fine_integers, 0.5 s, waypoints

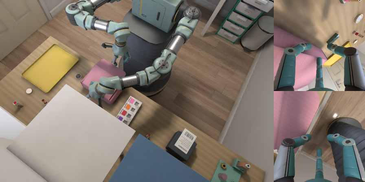R 404 -23 100, 13 0 -99, -99 -1 -13, 49, tips 0 -33 147, 28 17 147, -28 16 147. L 668 -32 80, 12 -47 -87, 95 -19 23, 49, tips 0 33 146, 29 -16 147, -28 -16 146. Base. Camera 872 332 1035, -35 -15 -92, -54 84 7
40427,-2326,9957,-21624,21509,-1355,4931,0,-3322,14668,2804,1658,14658,-2787,1607,14684,66788,-3166,7994,21017,16318,-2808,4942,0,3288,14644,2869,-1644,14683,-2783,-1617,14640,0,0,0

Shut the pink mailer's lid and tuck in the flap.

40192,-2308,8281,-21218,21359,-1994,5009,0,-3385,14719,2829,1683,14666,-2823,1617,14692,66686,-3378,7500,21008,16313,-2811,5001,0,3305,14606,2895,-1672,14692,-2890,-1628,14640,85,41,0
